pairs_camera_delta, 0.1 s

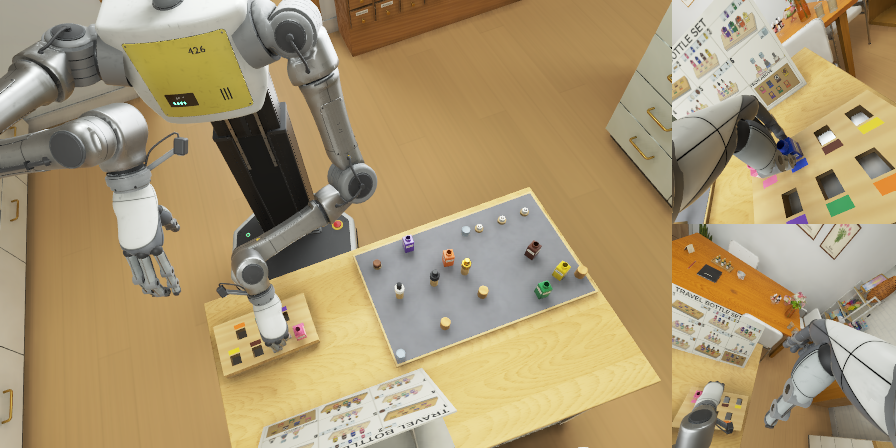R -280 56 833, 13 50 86, 5 86 -50, 104, tips 9 -10 133, 25 112 135, 7 113 135, -11 113 131. L -151 296 1239, 13 50 86, -35 -79 51, 11, tips 15 -32 134, 17 -68 135, 7 -49 68, -11 -46 60. Base. Camera 1253, -13 -50 -86

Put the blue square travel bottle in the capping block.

R: position x=+0 y=+0 z=+0 | L: position x=+0 y=+0 z=+0 grip=-11 thumb thumb_x=+0 thumb_y=-4 thumb_z=-1 index index_x=+0 index_y=+4 index_z=-1 middle middle_x=+0 middle_y=+0 middle_z=+1 ring ring_x=+0 ring_y=+0 ring_z=+0 | base forward=+0 left=+0 turn_left=+0.0
